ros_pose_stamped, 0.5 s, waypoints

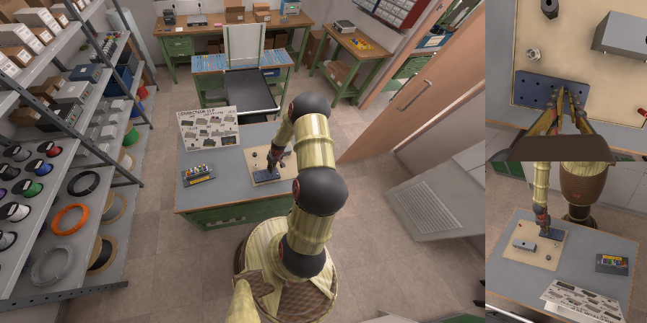R 537 -137 62, -1 0 -100, 26 -97 0, 10. Base. Camera 47 175 1028, 52 -12 -85, -22 -98 0
pose: {position: {x: 0.5374, y: -0.1374, z: 0.0621}, orientation: {x: -0.992, y: -0.129, z: 0.005, w: 0.001}}
gripper: {position: 0.0103}
base: {forward: 0.0000, left: 0.0000, turn_left: 0.000}

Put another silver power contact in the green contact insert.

pose: {position: {x: 0.5375, y: -0.1347, z: 0.0984}, orientation: {x: -0.992, y: -0.129, z: 0.005, w: 0.001}}
gripper: {position: 0.0055}
base: {forward: 0.0002, left: 0.0000, turn_left: 0.000}
